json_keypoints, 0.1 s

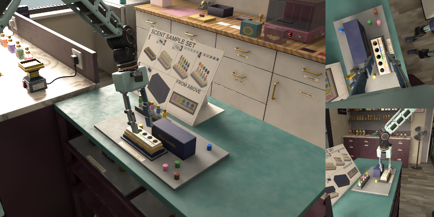R 551 49 94, 3 -31 -95, -100 -7 -1, 46. Camera 90 -673 645, 52 69 -50, 80 -60 1
{"arm": {"points": [547.1, 86.4, 208.4, 583.6, 51.2, 94.7, 517.9, 46.6, 94.1]}}

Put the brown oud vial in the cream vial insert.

{"arm": {"points": [556.8, 93.5, 245.0, 593.1, 62.5, 130.1, 527.2, 60.7, 128.7]}}
